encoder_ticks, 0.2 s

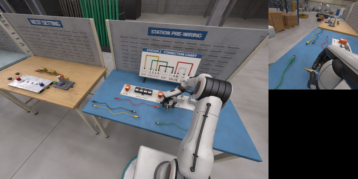R joints 10 49 80 -116 -103 106, 547 25 53, -44 -1 -90, -5 100 2, 0, tips 24 50 154, 26 78 156, 9 62 95, -14 58 84, -30 58 76. Torso joints 572. Base. Camera 20 178 780, 67 19 -72, 27 -96 0
2157,2604,2964,727,872,3253,0,24,50,154,26,78,156,9,62,95,-14,58,84,-30,58,76,572,0,0,2048

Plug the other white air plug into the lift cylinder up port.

2227,2544,3019,802,890,3147,0,27,64,148,29,65,149,9,62,91,-15,59,81,-30,59,73,572,0,0,2048
